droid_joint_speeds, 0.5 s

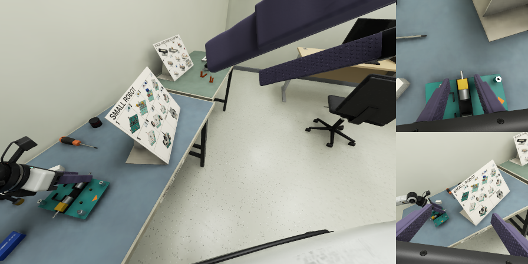R joints 101 66 -30 142 -68 79 72, 301 -115 1308, 60 62 -50, 47 -78 -40, 128. L joints 90 85 -106 118 -103 50 13, 452 362 907, 40 -17 -90, -39 -92 0, 52. Torso joints 399. Base. Camera 149 -16 1369, 68 -14 -72, -20 -98 0

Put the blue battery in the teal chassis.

[0.00, 0.00, 0.00, 0.00, 0.00, 0.00, 0.00, 0.00, 0.09, 0.58, 0.20, 0.08, 0.42, 0.27, -0.70, 0.59, 0.000, 0.000, 0.000, 0.000]
